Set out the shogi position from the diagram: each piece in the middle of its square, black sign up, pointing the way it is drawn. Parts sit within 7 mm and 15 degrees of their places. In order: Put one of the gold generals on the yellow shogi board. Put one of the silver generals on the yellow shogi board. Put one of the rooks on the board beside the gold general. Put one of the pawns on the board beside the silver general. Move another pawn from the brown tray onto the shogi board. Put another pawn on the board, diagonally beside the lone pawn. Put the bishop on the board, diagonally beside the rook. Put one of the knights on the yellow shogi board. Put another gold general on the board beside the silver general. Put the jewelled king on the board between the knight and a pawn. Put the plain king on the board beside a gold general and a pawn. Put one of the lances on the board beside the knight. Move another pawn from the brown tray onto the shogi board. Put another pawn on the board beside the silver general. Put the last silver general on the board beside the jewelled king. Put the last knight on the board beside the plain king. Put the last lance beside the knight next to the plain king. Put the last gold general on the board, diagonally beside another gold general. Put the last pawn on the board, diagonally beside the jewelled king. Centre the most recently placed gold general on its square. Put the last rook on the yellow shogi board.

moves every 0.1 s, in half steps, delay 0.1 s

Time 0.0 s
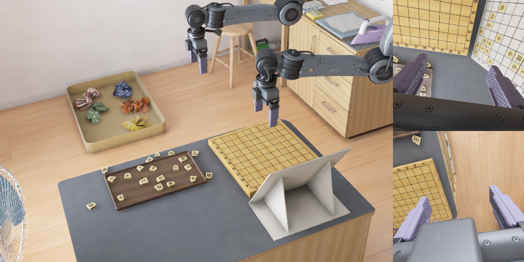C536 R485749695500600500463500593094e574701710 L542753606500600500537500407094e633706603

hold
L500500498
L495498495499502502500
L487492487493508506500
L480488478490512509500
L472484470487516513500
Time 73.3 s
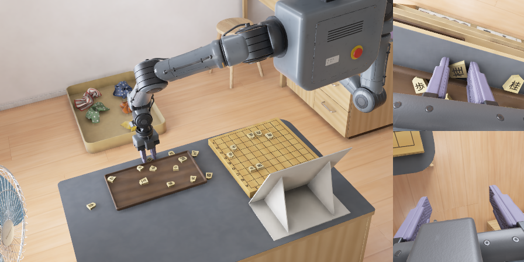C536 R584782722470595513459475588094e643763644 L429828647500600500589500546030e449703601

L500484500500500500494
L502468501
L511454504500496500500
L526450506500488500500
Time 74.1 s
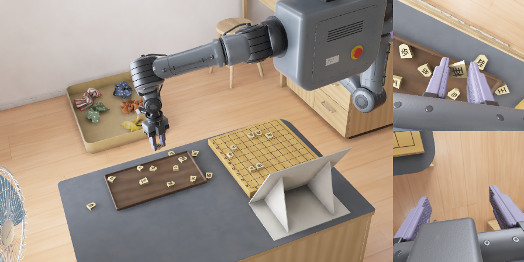C536 R584782722470595513459475587094e643763644 L446812651500600501576500565030e448695594

L625502532498452500500e502520534
L625502532500450498500
L623500533500448498500
L623500533500450500500
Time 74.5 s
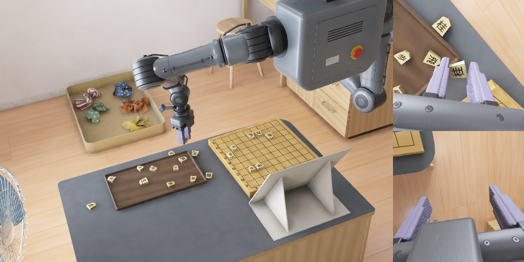C536 R584782722470595513459475588094e643763644 L473812658500600500546500589030e449701602

L623500533500450500500
L621502533500450498500
L605504529500456498500
L588506522500464500500e527532563
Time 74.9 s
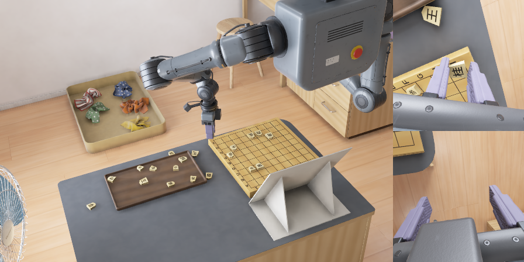C536 R584782722470595513459475588094e643763644 L497812664500600500516500599030e452708613

L559512517500476500500
L535514510500486500500
L515510503500492500500
hold
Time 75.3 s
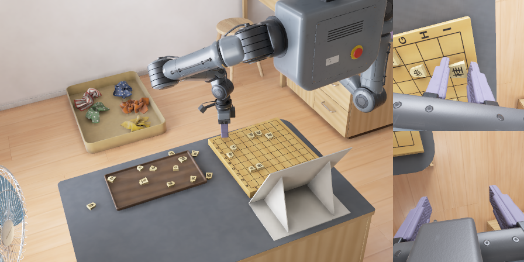C536 R584782722470595513459475587094e643763644 L508815667500600500499500600030e457714623

hold
L500500500
L500502500
L500510498
L498518499
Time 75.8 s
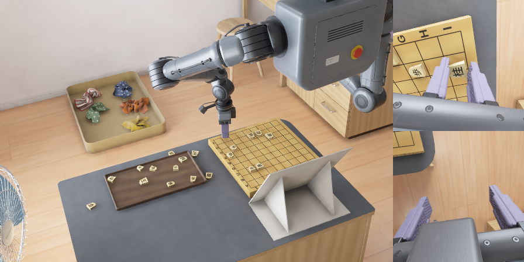C536 R584782722470595513459475588094e643763644 L508816667500600500499500600030e457715623

L498520499
L500520500
L500516500
L500510502500500500510
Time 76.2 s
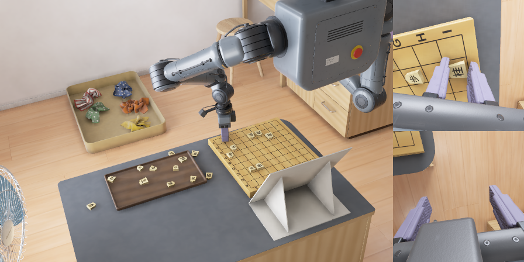C536 R584782722470595513459475588094e643763644 L508820667500600500499500600030e458717623

L500504500500500500506
L500500500
hold
hold
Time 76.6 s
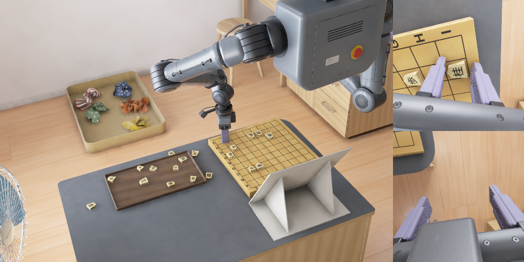C536 R584782722470595513459475587094e643763644 L508820667500600500499500600038e458717623

hold
L500498500
L500486500
L498472499
L488462495
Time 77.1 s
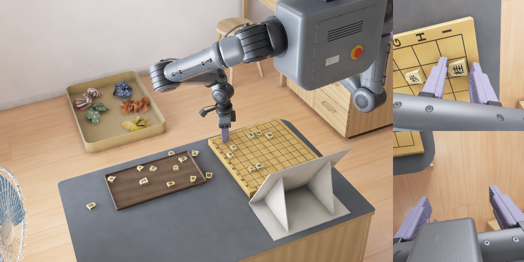C536 R584782722470595513459475588094e643763644 L508818667500600500499500600036e458716623

L477462489500502500497
L452476479500504500500
L431492467500506500500
L409500456500506500500
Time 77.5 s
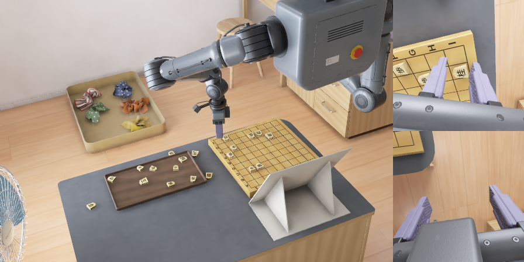C536 R584782722470595513459475587094e643763644 L500812664500600500501500600036e454711617

L395502449500508500500
L389500448500508500500
L387500449500508500500e486452423
L389500448500510500500
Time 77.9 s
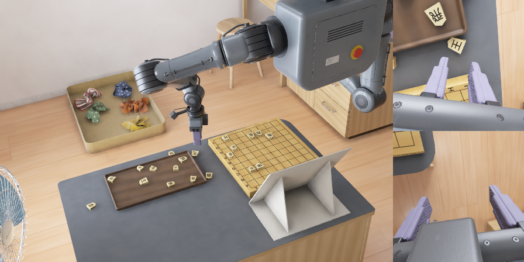C536 R584782722470595513459475588094e643763644 L474812651500600500508500600033e449700596

L389500448500510500500
L389500446500508500500
L389500446500508500500
L389500446500510500500
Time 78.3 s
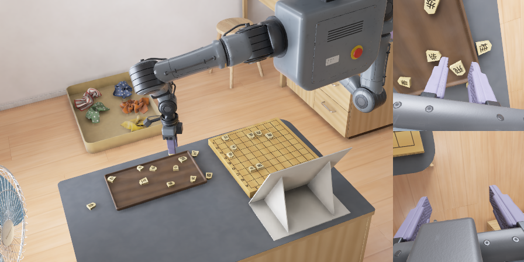C536 R584782722470595513459475588094e643763644 L449812640500600500515500599033e449694584

L389500446500510502500
L389500448500508502500
L389500448500508500500
L389506448500510500500
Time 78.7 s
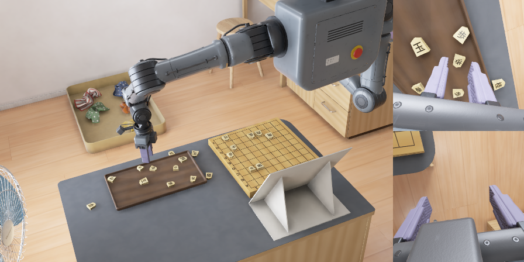C536 R584782722470595513459475588094e643763644 L425812628500600500522500598033e449692579

L392514450500508500500
L405524455500508502500
L421530463500506502500e496526542
L446526474500504500500
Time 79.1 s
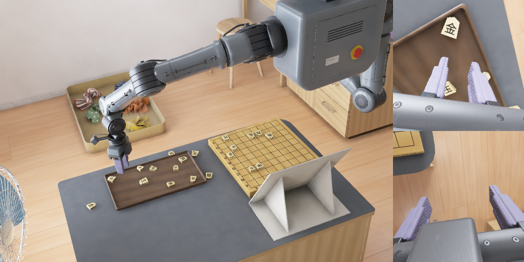C536 R584782722470595513459475588094e643763644 L406816619500600500527500596033e449695583

L466518485
L484512492499502502500
hold
hold
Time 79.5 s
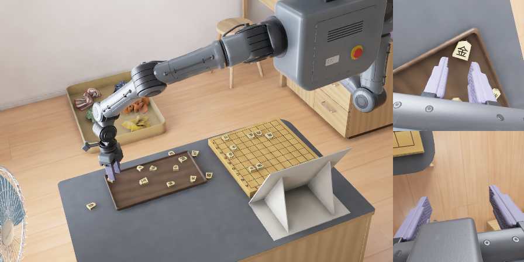C536 R584782722470595513459475587094e643763644 L399820616500600500529500596033e449700590

hold
L502512501
L504526501
L504528501
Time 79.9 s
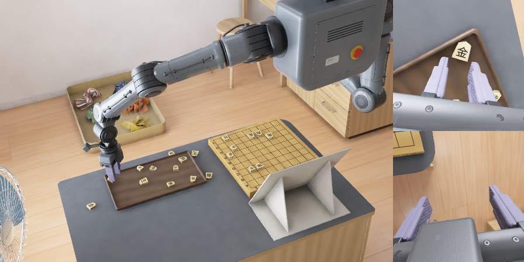C536 R584782722470595513459475588094e643763644 L399821616500600500529500596033e449700590

L502522500
L498516500
L498510500500500500487
hold
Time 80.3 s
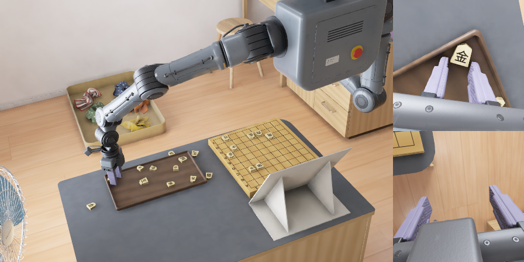C536 R584782722470595513459475588094e643763644 L399826616500600500529500596033e450704593

hold
hold
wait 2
L500498500500500500493
L500484500500500500504
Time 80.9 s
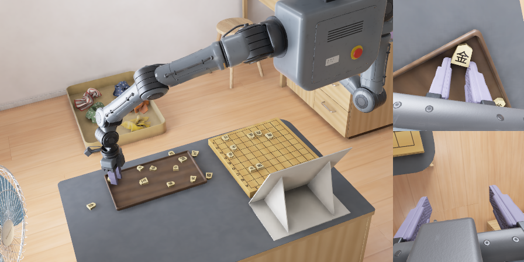C536 R584782722470595513459475588094e643763644 L400826616500600500529500596025e450704594

L502466500
L512454497500502500500
L526450498500504500500
L552454496500508500500
